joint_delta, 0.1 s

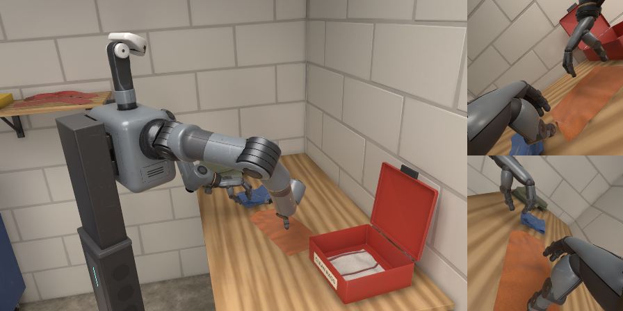R joints 43 90 -91 107 2 11 63, 482 -291 92, 9 9 -99, 66 74 13, 85, tips 17 -4 124, 28 97 125, 6 98 125, -17 98 121. L joints 65 35 -113 110 -21 -65 118, 454 -82 104, 37 -20 -91, -81 41 -42, 25, tips 17 -26 123, 25 -67 124, 6 -67 124, -14 -67 121. Torso joints 749. Base. Camera -415 -1124 844, 58 73 -37, 77 -64 -6

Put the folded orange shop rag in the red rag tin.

R597459410442430558556500t500500500i500500500r500500500 L501502501503501500499501t500500500i500499500m500500500r500500500 T498 B500500500
